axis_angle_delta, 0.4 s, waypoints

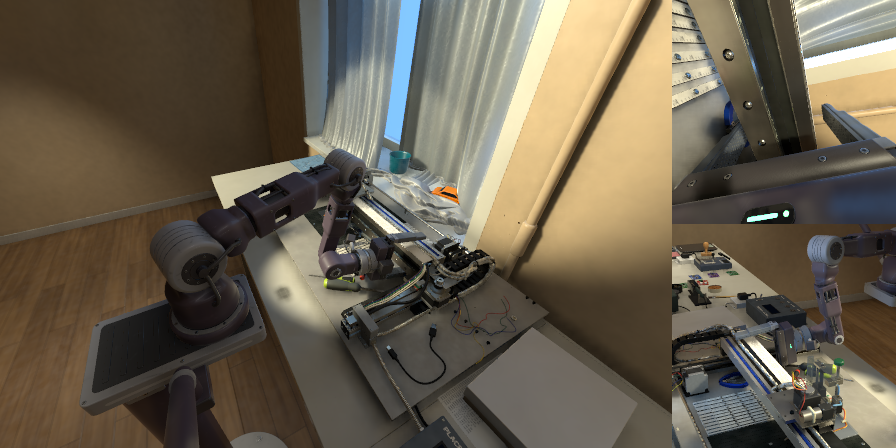R 639 44 76, 98 -11 -16, 16 0 99, 109. Camera 152 -383 613, 39 72 -58, 88 -48 0

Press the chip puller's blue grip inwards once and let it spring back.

position: -0.1 1.5 -0.1; rotation: 0.55 0.68 0.49 0.5; gripper: 11.0
